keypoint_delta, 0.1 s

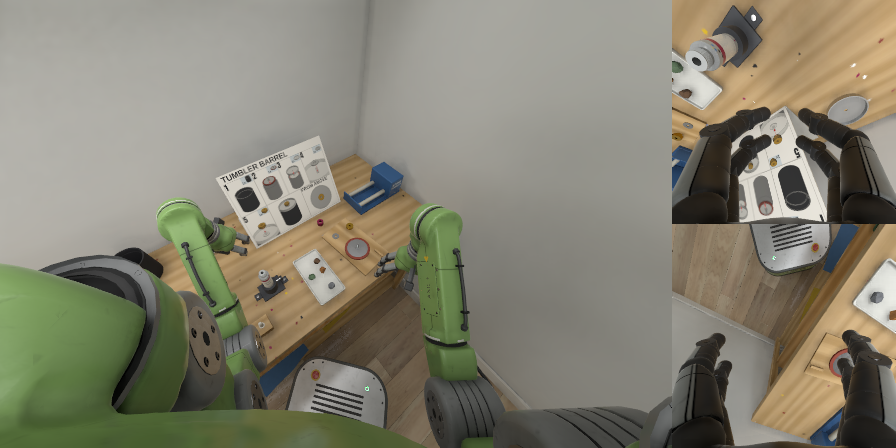R 195 606 260, 0 100 0, -92 0 39, 126, tips 18 -74 147, 18 74 147, -18 74 147, -18 -74 147. L -315 603 360, 1 95 31, -100 -1 8, 30, tips 18 23 147, 18 -23 147, -18 -23 147, -18 23 147. Base. Camera 775, 0 80 60, 100 0 0

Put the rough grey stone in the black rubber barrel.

R500500500500500500500500500 L562509497498500501507499500t500500500i500500500m500501500r500500500 B500500500
